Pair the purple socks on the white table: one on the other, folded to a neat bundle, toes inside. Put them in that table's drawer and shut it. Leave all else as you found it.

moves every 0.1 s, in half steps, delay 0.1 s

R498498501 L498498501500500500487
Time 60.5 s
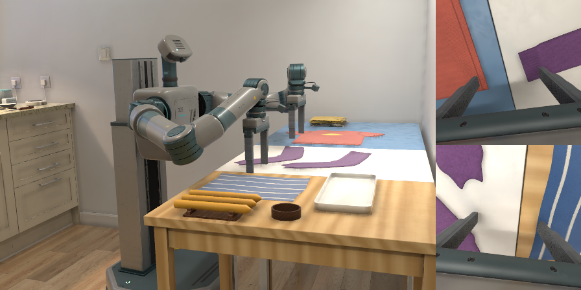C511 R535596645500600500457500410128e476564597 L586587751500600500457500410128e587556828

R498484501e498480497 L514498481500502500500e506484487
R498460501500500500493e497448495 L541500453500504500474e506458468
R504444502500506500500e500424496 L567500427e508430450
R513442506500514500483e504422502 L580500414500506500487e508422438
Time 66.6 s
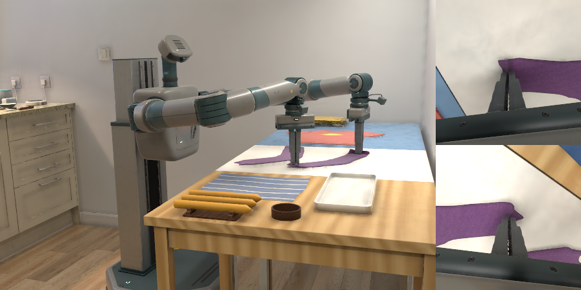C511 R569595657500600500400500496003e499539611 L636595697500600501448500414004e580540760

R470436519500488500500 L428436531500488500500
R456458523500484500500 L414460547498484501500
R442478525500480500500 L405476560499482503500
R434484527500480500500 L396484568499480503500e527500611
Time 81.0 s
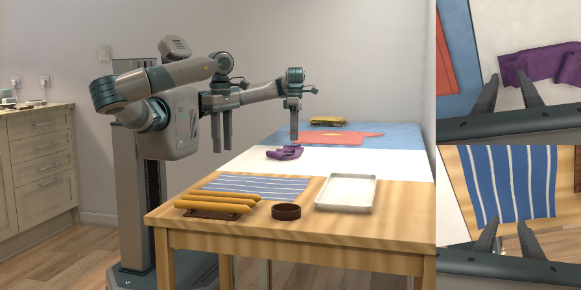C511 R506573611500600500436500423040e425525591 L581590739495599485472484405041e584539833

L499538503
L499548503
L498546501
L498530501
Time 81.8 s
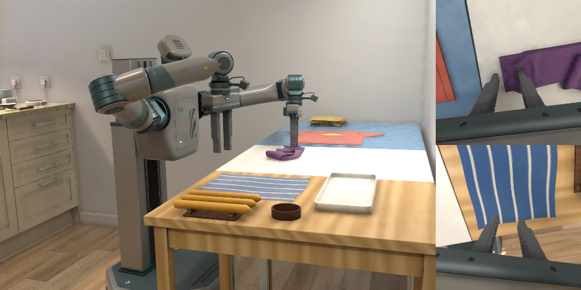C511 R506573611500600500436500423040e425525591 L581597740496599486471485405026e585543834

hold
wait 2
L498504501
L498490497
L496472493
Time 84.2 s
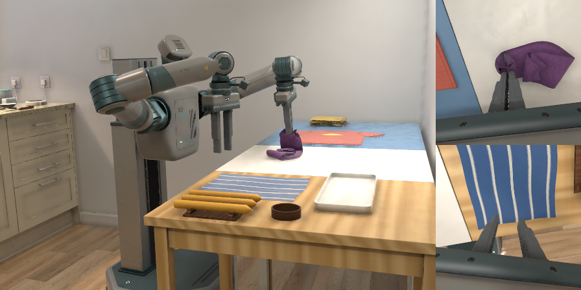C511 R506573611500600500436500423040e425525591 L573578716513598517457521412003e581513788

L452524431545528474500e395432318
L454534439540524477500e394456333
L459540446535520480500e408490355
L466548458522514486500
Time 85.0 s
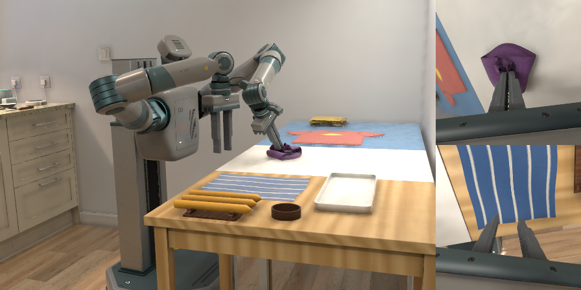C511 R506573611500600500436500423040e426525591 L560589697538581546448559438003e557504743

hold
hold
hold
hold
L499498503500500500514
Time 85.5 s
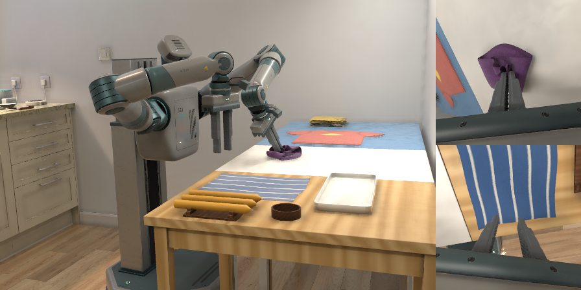C511 R506573611500600500436500423040e426525591 L560590697538581545448559438003e557505742

L499498503500500500513
hold
hold
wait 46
L489500490
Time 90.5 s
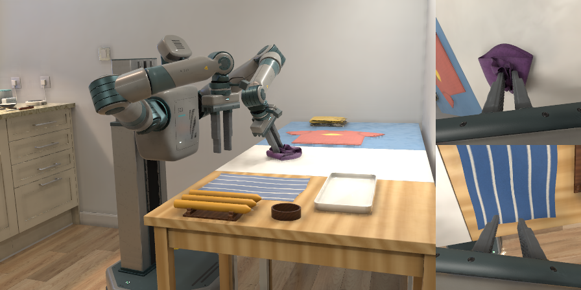C511 R506573611500600500436500423040e426525591 L560590697538581545448559438016e557505742

L472500470
L462486458499506503520
L465458460498518508500
L486446478497540518519
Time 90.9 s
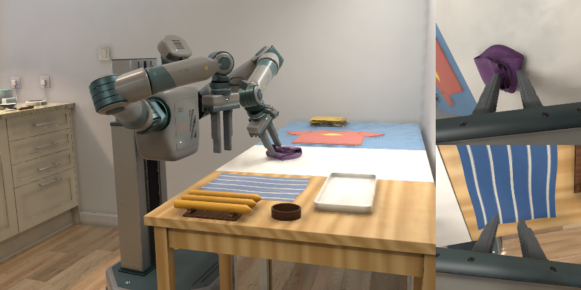C511 R506573611500600500436500423040e426525591 L556589692538581545447559439036e555506739

L507454500498564530500e537476562
L523472518496582538519e565488592
L530486526496592543500e581506610
L531492527496596543518e586524618
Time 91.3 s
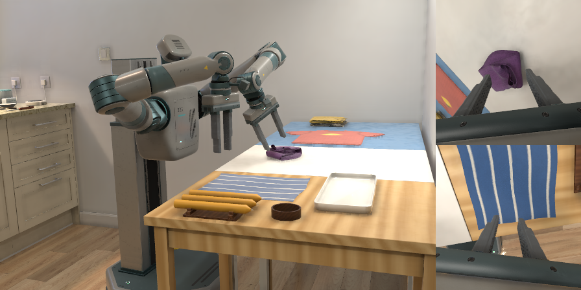C511 R506573611500600500436500423040e426524591 L557583691537588530420546463074e558502746

L530494529496598543500e584540618
L528494530497598544518e578550616
L527494532496596545500
L526494533496596545518
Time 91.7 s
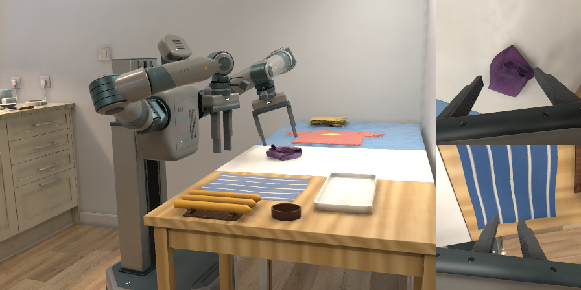C511 R506573611500600500436500423040e426525591 L562582696524597510404522514110e572506767

L525492536496596545500
L519494530496580535500
L513494520497550521500
hold
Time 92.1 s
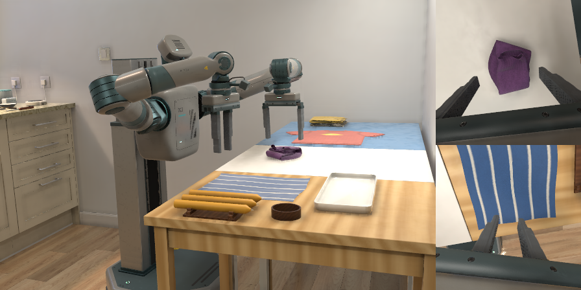C511 R506573611500600500436500423040e425525591 L566581701502600500420502560128e582518783

hold
hold
L499500503500500500500
hold
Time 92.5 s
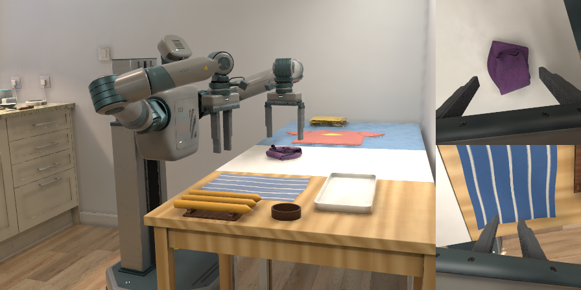C511 R506573611500600500436500423040e425525591 L566581701500600500423500564128e583520785

L499504503
L502526503
L503552505e508526497
L503568505
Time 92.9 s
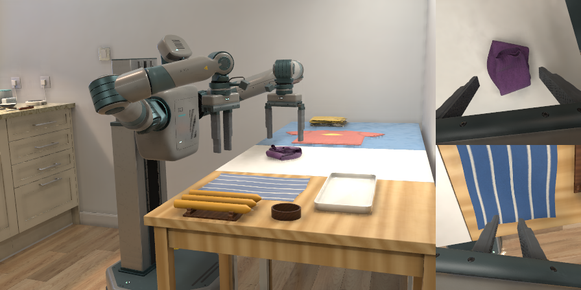C511 R506573611500600500436500423040e425525591 L566583701500600500423500564128e583521785

L502568503500500500500
L499562503
L498558501
L497540502
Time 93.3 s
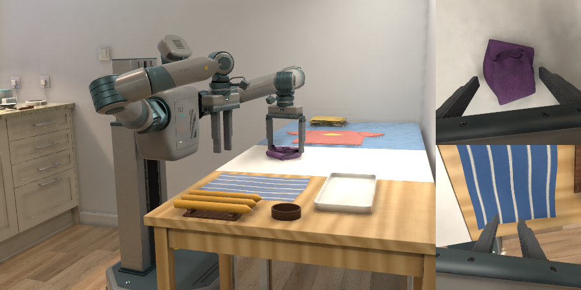C511 R506573611500600500436500423040e425525591 L567594701500600500423500564128e585526785

L498520504500500500460
L499504503500500500460
L499500503500500500460
L498498501500500500490
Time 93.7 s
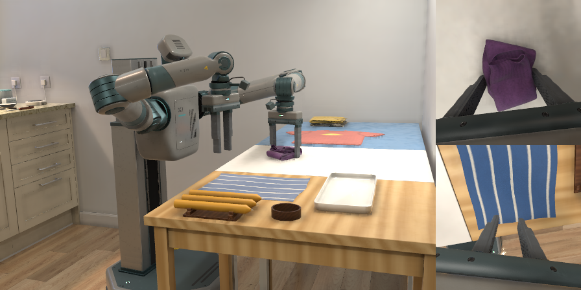C511 R506573611500600500436500423040e425525591 L567598702500600500423500564086e586530784

L498498501500500500490
L498498501500500500490
L499498503500500500490
L499498503500500500490
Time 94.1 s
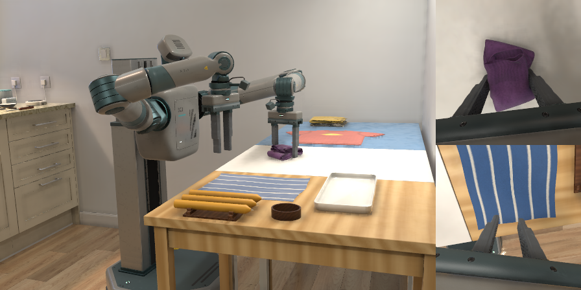C511 R506573611500600500436500423040e425525591 L567598701500600500423500564066e586530784

L499498503498500501490
L499498503498500501490
L499498503500500500490
L499498503500500500490
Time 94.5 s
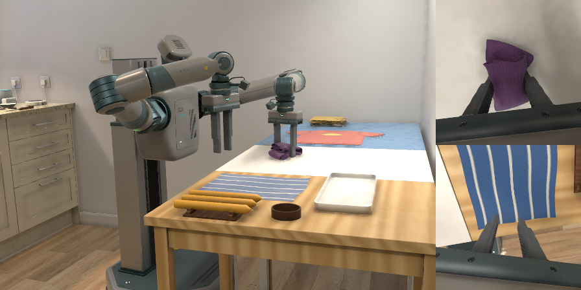C511 R506573611500600500436500423040e425525591 L567598702500600500423500564047e586530785

L498498501500500500490
L498500501499500498490
L499500503499500498490
L499500503500500500490
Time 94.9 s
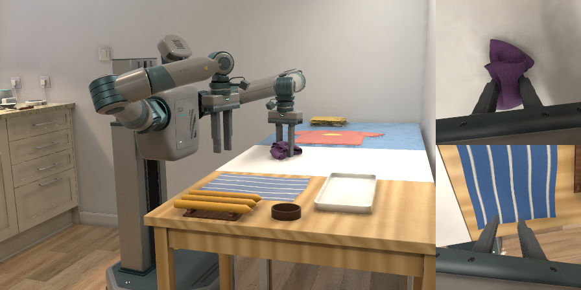C511 R506573611500600500436500423040e425525591 L567598701500600500423500564029e586530784

L499498503500500500490
L499498503500500500490
L498500501500500500490
L499500503500500500490
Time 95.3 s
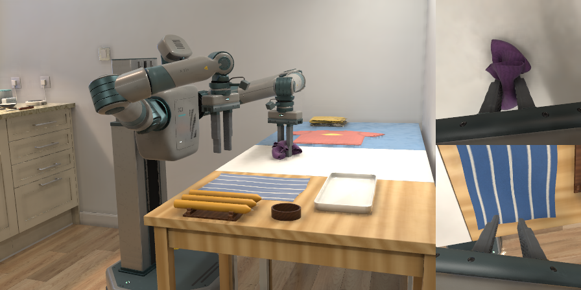C511 R506573611500600500436500423040e425525591 L567598702500600500423500564020e586530784

L499494503500498500490
L499462503500490500490e494474502
L499426503500478500491e487452499
L498406501500456500500e483438503
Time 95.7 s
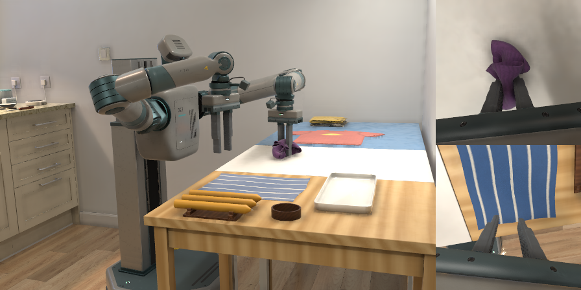C511 R506573611500600500436500423040e425525591 L567596702500600500421500562019e586529785

L498412501500442500500e482442497
L499442503500450500500
L499470503
hold
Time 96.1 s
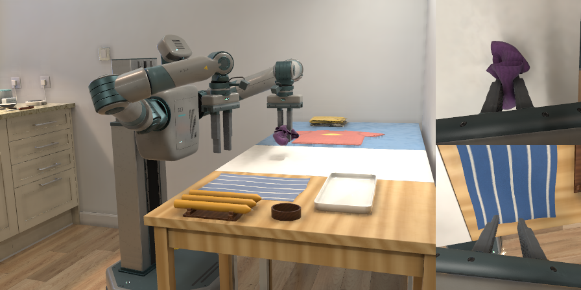C511 R506573611500600500436500423040e425525591 L567583701500600500408500538019e583519785

hold
L499498503500498500500
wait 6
L500498504
hold
hold
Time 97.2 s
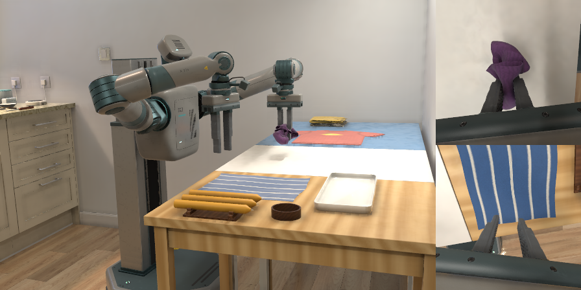C511 R506573611500600500436500423040e425525591 L567582702500600500407500536019e582518785

hold
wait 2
B499500500
B497500500
L498498501 B495500500
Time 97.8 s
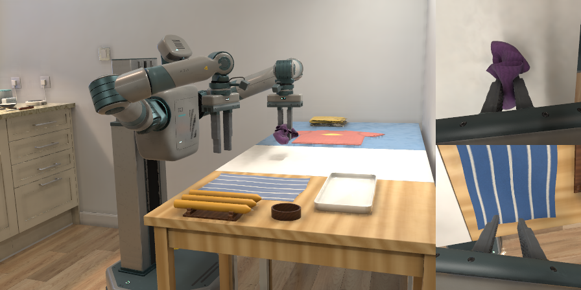C511 R506573611500600500436500423040e425525591 L567582702500600500407500536019e582518785

B494499500
B493499500
B492499500
B491500500
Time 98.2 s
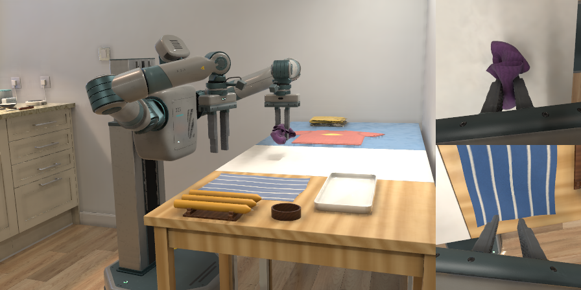C511 R503573612500600500436500423040e423525591 L564582702500600500407500536019e580518786

B490499500
B489499500
B489499500
L499498503500498500500 B489499500
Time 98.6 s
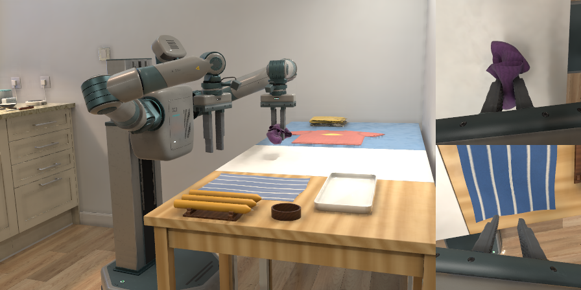C511 R499573614500600500436500423040e419525593 L560582704500600500407500536019e576518787

B490499500
B491500500
B491500500
B492499500
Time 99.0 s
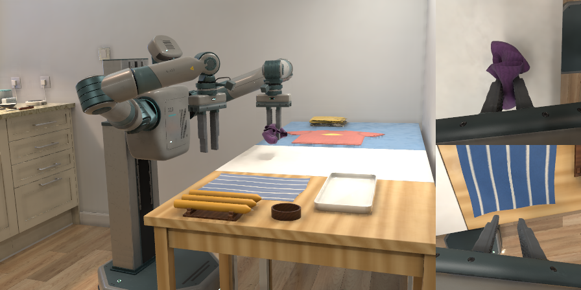C511 R495573615500600500436500423040e415525594 L556582706500600500407500535019e572518789

B493499500
B494500500
B495500500
hold
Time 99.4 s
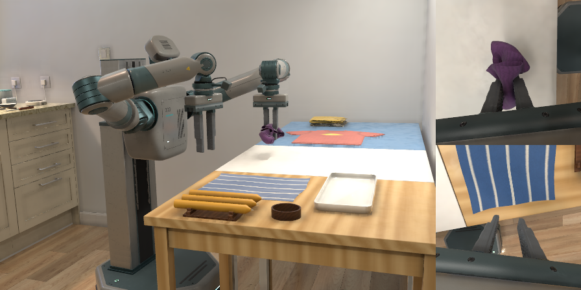C511 R492573616500600500436500423040e412525596 L553582707500600500406500535019e569518790

B499500500
B494499500
B484499500
R495496503500500500500 B472498500
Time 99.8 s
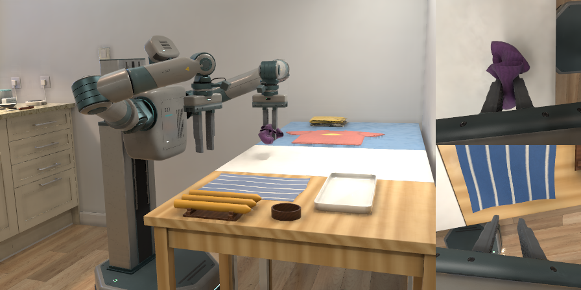C511 R491574617500600500436500423040e411525596 L552583707500600500406500535019e568518791

B461497500
B451496500
B443495500
R499498503 B437495500
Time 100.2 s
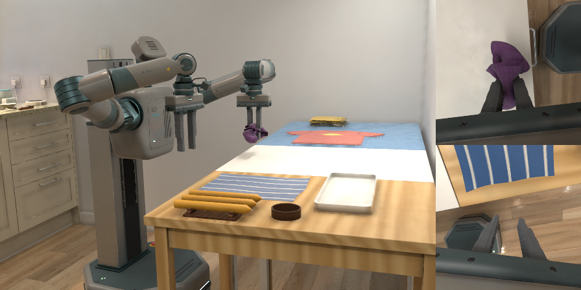C511 R474573623500600500436500423040e396525602 L535582714500600500406500535019e554518796

B434495501
B433495501
B434495500
B438495500
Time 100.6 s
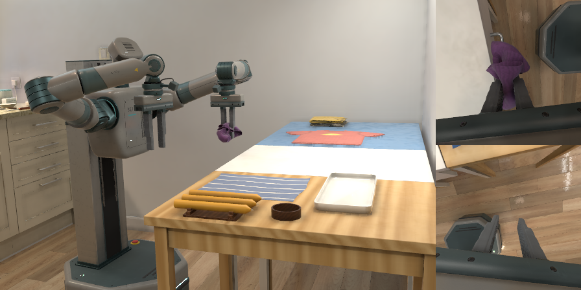C511 R448573633500600500436500423040e371525611 L509582724500600500406500535019e528518806

B444496500
B452496500
B462497500
R501498502 B474498500
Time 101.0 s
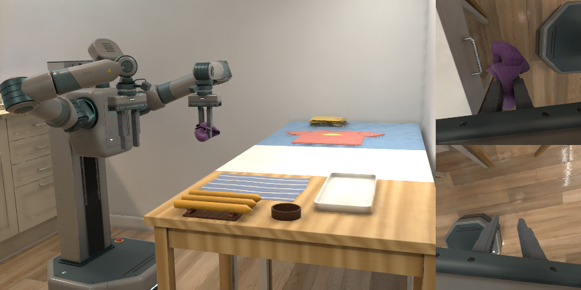C511 R427573641500600500436500423040e349525620 L488582732500600500406500535019e506518815

B486499500
hold
hold
hold
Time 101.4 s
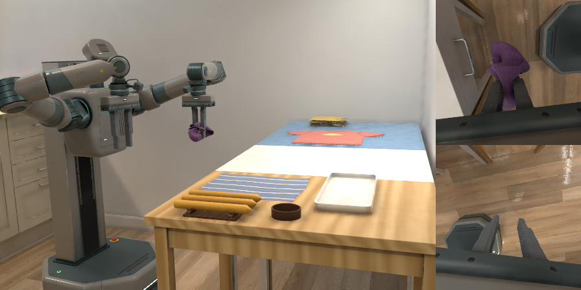C511 R422574643500600500436500423040e342525622 L483582734500600500406500535019e499518817

hold
hold
hold
hold
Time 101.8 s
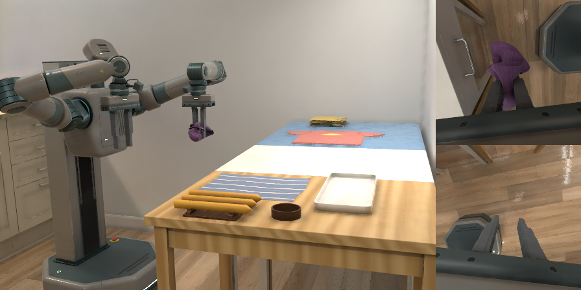C511 R422573643500600500436500423040e342525622 L483582734500600500406500535019e499518817

hold
R534516531488478496500 L511498510500480500500
R569536561475456494500 L522498517500460500500
R596552586466438491500 L533498522500444500500
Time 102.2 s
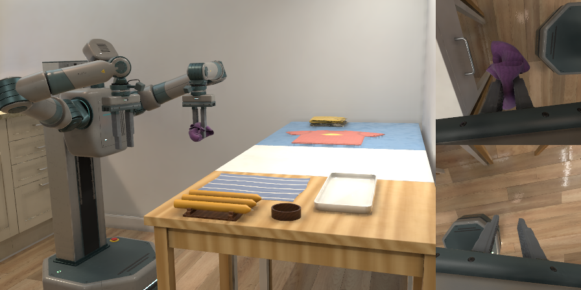C511 R425575645501600497440498420040e343524622 L484582734500600500405500531018e499518817

R607554596463434490500e629462521 L537500524500440500500
R609554595463432490500e635466526 L535500523500438500500
R607554596463432490500e642472534 L534500524499438498500
R610556596463430490500e646482541 L534500524499438498500
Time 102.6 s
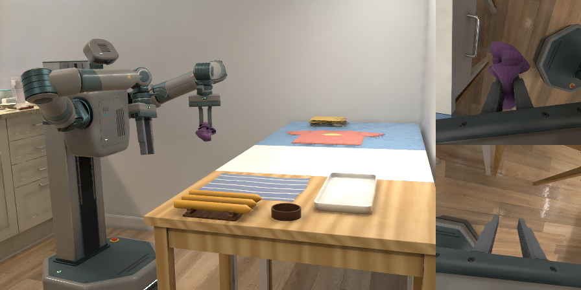C511 R442584660510597478473481406040e363518625 L490582738500600501400500497018e499517822

R611556598464430487500e647490549 L535498523500440500500
R612554600464430487500e647498557 L535498523500440500500
R612554600464430487500e644506563 L535498523500440500500
R612552602465430489500 L534500524500438500500
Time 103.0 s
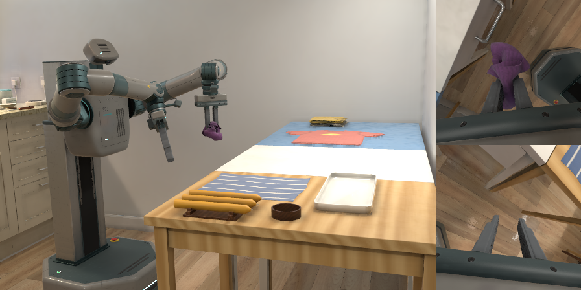C511 R461594676527590465509461408040e387515633 L496583741500600500407500463018e499516826

R612552602463430490500 L535500525500438500500
R613552604462430488500 L534500524500438500500e499496522
R613554604462432488500 L535500523499440498500e498492520
R614552606464432487500 L535500523499440498500e497492518
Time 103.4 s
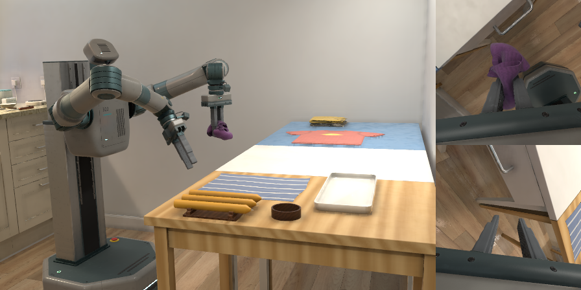C511 R479603693547580462540442429040e410518646 L502583745500600500426500433017e499515830

R614552606464432487500e598536585 L535498523499440498500e499494517
R612552607464430487500e587538582 L535500523500438500500e499498517
R606548601465434489500 L532498520500442500500e499496513
R575534574474452493500 L523498514500458500500
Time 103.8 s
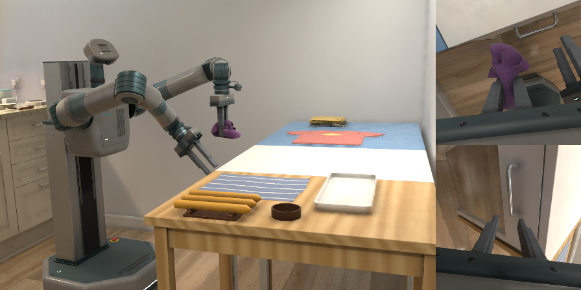C511 R498612710565569468557428462040e428523660 L508583749500600500453500412017e499514833

hold
hold
hold
hold
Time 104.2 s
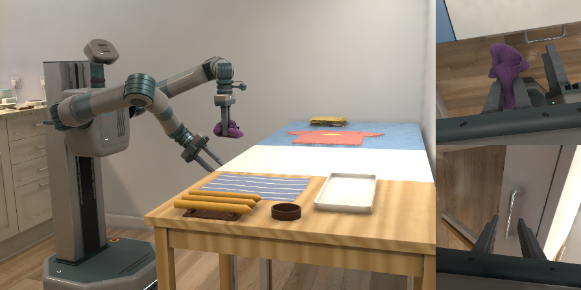C511 R505616718571565473561424478040e434527668 L511583750500600500465500406017e498513834

R500498500
R500498500
hold
L496498498500498500500
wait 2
